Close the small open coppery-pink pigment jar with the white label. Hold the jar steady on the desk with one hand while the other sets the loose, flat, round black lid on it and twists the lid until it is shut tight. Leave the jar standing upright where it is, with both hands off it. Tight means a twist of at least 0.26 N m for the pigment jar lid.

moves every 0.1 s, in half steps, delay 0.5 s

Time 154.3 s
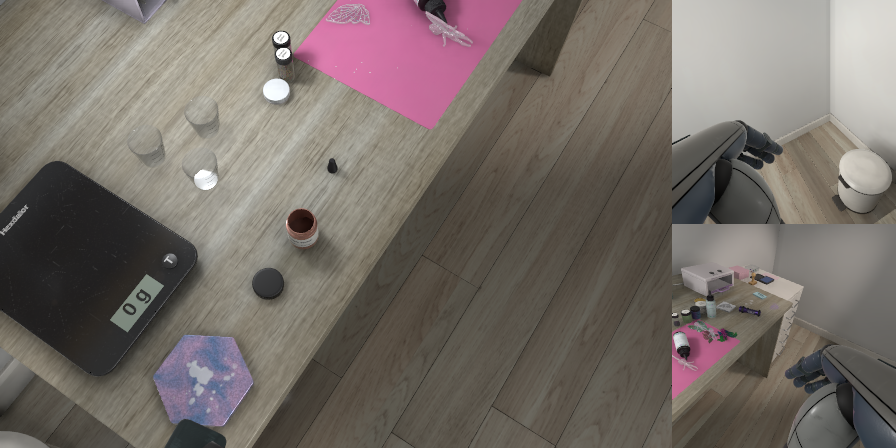C567 R581624332463592511546508589093t515490622i521603619m504605623r487605619l472601598e660533311 L479605236477592533560487579093t515510622i521397619m504395623r487394619l472398598e501570156

hold
Rm500499500
Ri498500500m500485501r500493502l500498501
Ri496500500m500461494r500464501l501481507
Ri495500500m501442477r501442485l504457503
Rm502449466r503439464l509440482
Rm502470470r504461462l509451467
Ri499500500r503484472
Rm501497493r501497489l503492483
Rm500499498r500499495l501499495
Rr500499497l501500498 Lm500501500
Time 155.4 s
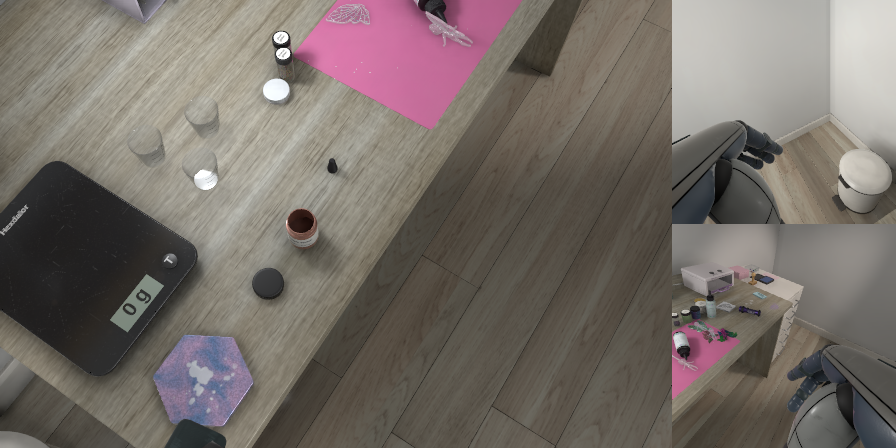C567 R581624332463592511546508589075t515490622i517603619m505556611r487558615l474571605e660533311 L479605236477592533560487579093t515510622i521397619m504395623r487394619l472398598e501570156

Li498500500m500515501r500508502l500502501
Li496500500m500539494r500536501l501519507
Li495500500m501558477r501558485l504543503
Lm502551466r503561464l509560482
Lm502530470r504539462l509549468
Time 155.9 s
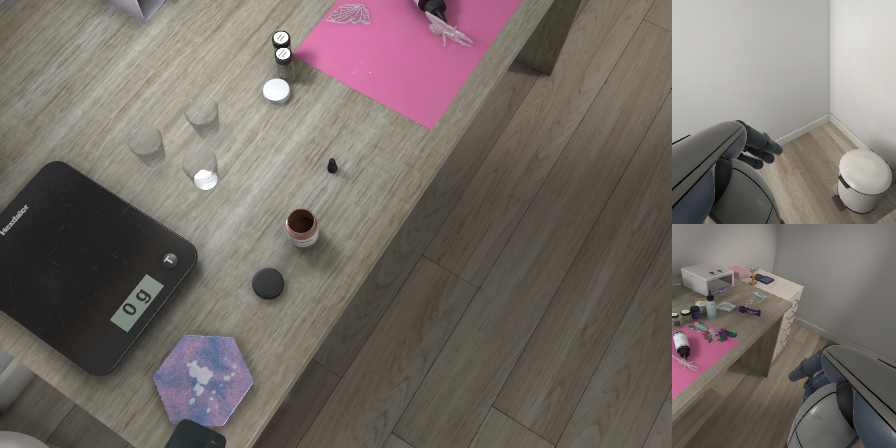C567 R581624332463592511546508589065t515490622i516603619m506537587r491532580l481533572e660533311 L479605236477592533560487579093t515510622i521397619m504395623r487394619l472398598e501570156

Li499500500r503516472
Lm501503493r501503489l503508483
Rt500501500i500499500 Lt500499500i500501500m500501498r500501495l502502493
R483508503501494503500t500512500i499489503 L499510515500510500500t500488500i499511503r500501497
R457518506501482507500t500512500 L498526541501524503500t500488500
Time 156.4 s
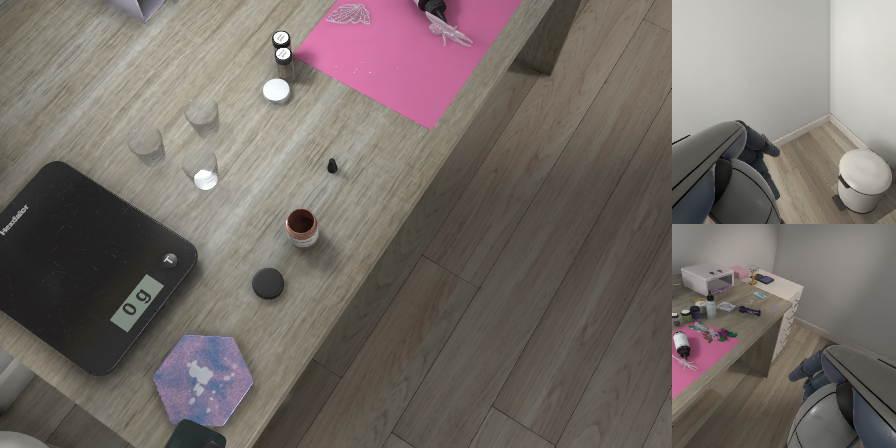C567 R581624332463592511546508589065t515490622i516603619m506536587r491532579l482533571e660533311 L479605236477592533560487579068t515510622i516397619m505458598r490460599l477452596e501570156

R435528511501474512500t500511500i500492502 L496540560503532504500t500489500
R424532515502470514500t500512500i500490502 L497544567505536504500t500492495i500506499
R421536513501468516500t500505500i500499500r500500499 L500544566505538504500t500489487i500510490
R420536511501466516500t501512500i501487502m500499498r500499497l501499498 L501544564505540503500t500491487i501513484
R419534513501466516500t500500499i500495501m500500499r500500499l501500500 L498544565505540503500t501491492i501509489
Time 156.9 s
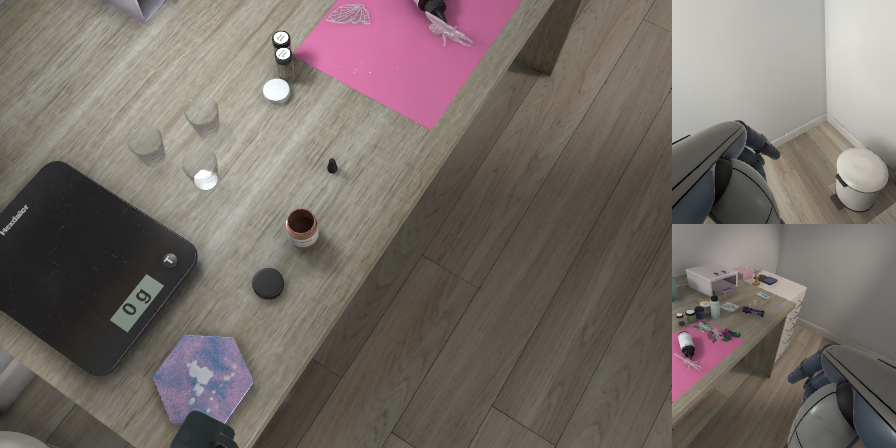C567 R578625332462592510543508590056t515496622i515598620m506536587r491532579l482533571e659534311 L479607239479592534564487576056t515504622i515402620m506464587r491468579l482468571e501570156

R419534513501466516500t499500500m500501500 L498544565505540504500t500491500i501510497m500501498r500501497l501500499
R417538512501466516500t499498500i499500500m500500501 L500546566505540504500t501496497i501501496m500500499r500500499l500499500
R421538513501466516500m500500501l500500501 L500544566505538503500t500492497i501508497m500501498r500501497l501500499
R419538513503466517500t500503500 L500546566505538503500t501485494i503515494m500502496r500501496l501501497
R420538511502466519500t501515498i501484500m500499498r500499498l500500499 L498546565505540504500t500502499i500498499m500499501r500500501l500500501
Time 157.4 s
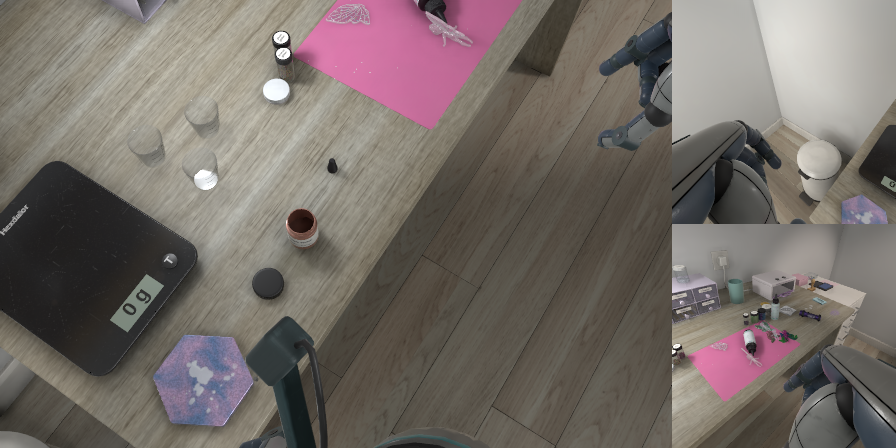C567 R557634335449586498514510598034t516511622i516585623m506536586r491531578l482532570e651542318 L479619256489590542586488550031t515487610i515419610m506464587r491469579l482468570e498565162

R419540508500466518500t502530494i503469496m500498496r500499496l501499496 L499546564505540504500i499492499r500499501
R421540509501468516500t501506499i501496500m500500499r500499499l501500500 L499546564505540504500m500499503r500499502
R421540507503468517500t500489501i499514500m500501502r500500501 L499546564505538504500m500500501
R421542507503468517500t499481503i498522501 L498548565505538504500
R427544505502470514500l500501502 L499550564505540504500e492520549
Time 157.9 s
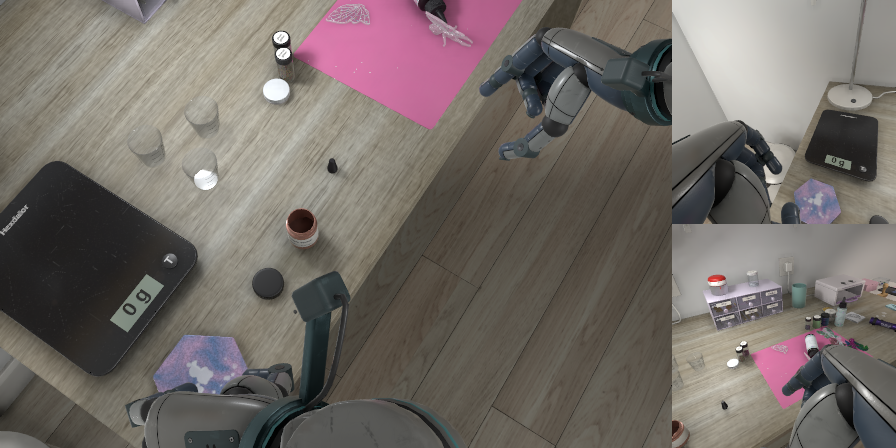C567 R535644337441579482482509598033t515511622i515583623m506536587r491532578l482532570e641555323 L479631274502589546598490516009t516473606i518433605m506465584r491470576l482469568e495562172

R436542501500474513500 L499550564505540504500e493526548
R449536496501478512500i500501500 L500550562505538504500
R461532495502482510500 L500550560505538504500
R476522495501488507500 L502552556505538504500
L503552555505536504500
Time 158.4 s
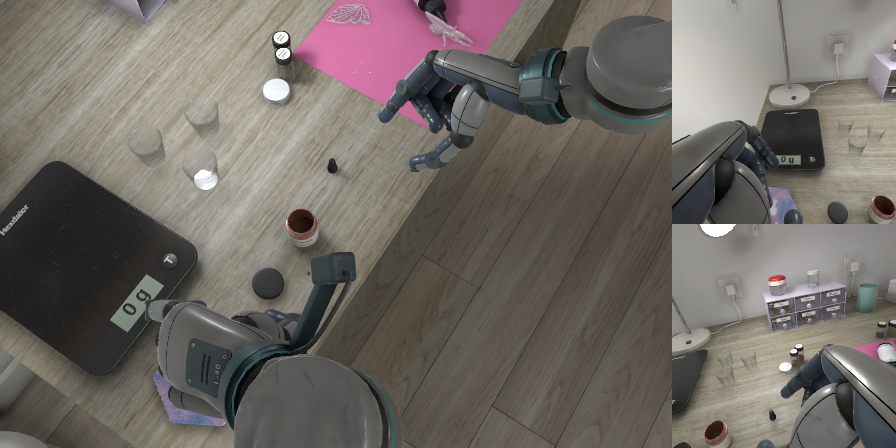C567 R513655338439570464452503588029t515514622i515581623m506536587r491531578l482532570e629574324 L479644291515587546598493480025t516482607i516422605m506464587r491468578l482468570e493563184

L503548546503532504500
L503542530503526504500
R500500500 L503530517504518502500
L501514507
hold
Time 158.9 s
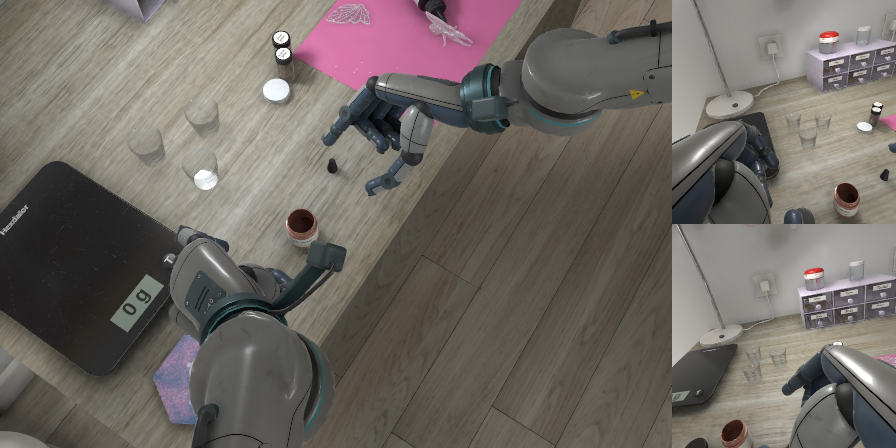C567 R502663337441566454438499578033t515512622i515583623m506536587r491531579l482532570e619590318 L480658307528587541585498447025t516482607i516422605m506464587r491468578l482468570e492569199

hold
R499502497 L499504497
R487518485 L499526493
R473536472 L498548486
R463548465 L500560487
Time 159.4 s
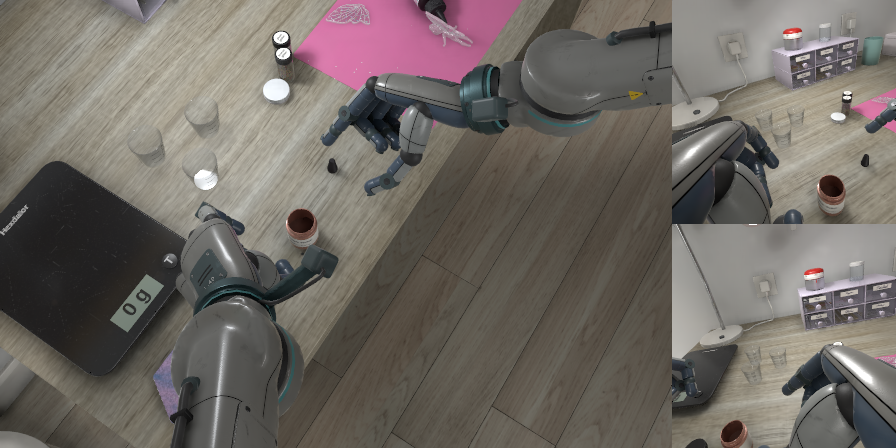C567 R502663337440566454438499578033t515512622i515583623m506536587r491531579l482532570e619591318 L481666313534586538575500434025t516482607i516422605m506464587r491468578l482468570e494574210

R460550463 L501558489500500500500
R466546464 L503548495
R472538471 L503536499
R476528480 L502526501
R481520484 L502518501
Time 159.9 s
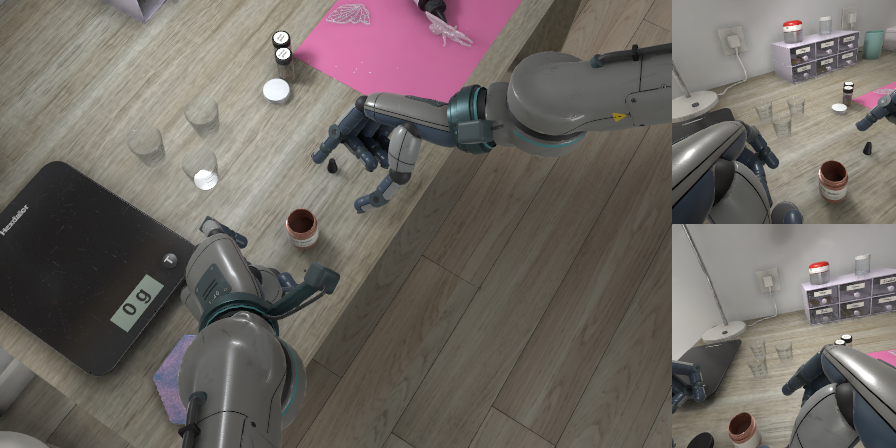C567 R499668333440565454438499578033t515512622i515583623m506536587r491531579l482532570e616595316 L481673311533586538575500434025t516482607i516422605m506464587r491468578l482468570e493578209

R490512493 L500508500
R496504498
hold
Rt500505500i500495500 Lt499501500
hold
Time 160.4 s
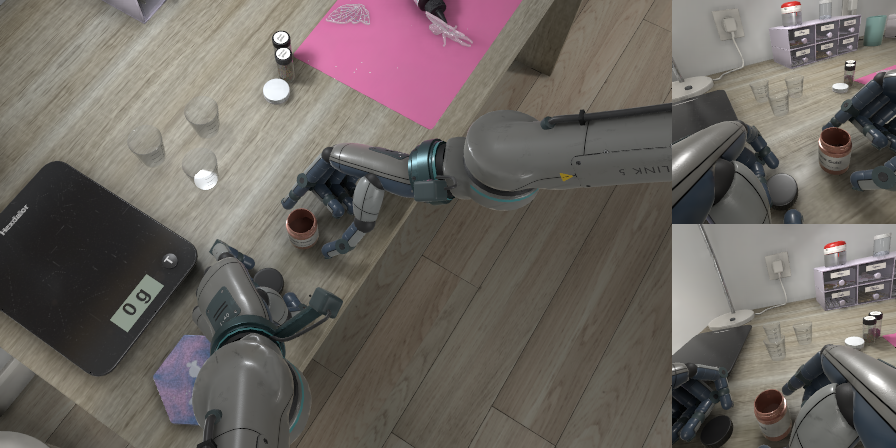C567 R490678325440565454438499578033t515512622i515583623m506536587r491531579l482532570e606605305 L481684310533586537575500433025t516482607i516422605m506464587r491468578l482468570e495589209

Ri500495500
Ri500495500
Ri500495500
Rt500501500i500495500
Rt500502500i500495500
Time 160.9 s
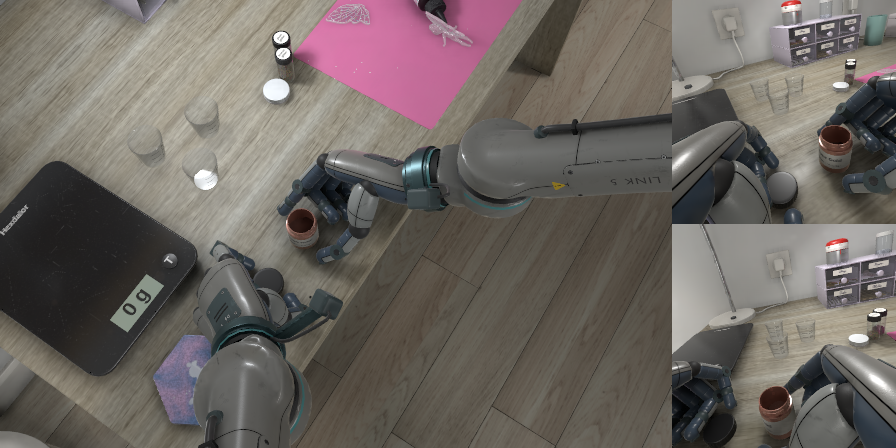C567 R490679324440565454438498578030t515514622i515581623m506536587r491531579l482532570e604606303 L481684310533586538575500434024t517482606i516422605m506464587r491468578l482468570e495590209

Rt500503500i500495500 Lt498502500
Rt500503500i500495500
Rt500504500i500495500
Rt500505500i500494500
Rt500505500i500494499
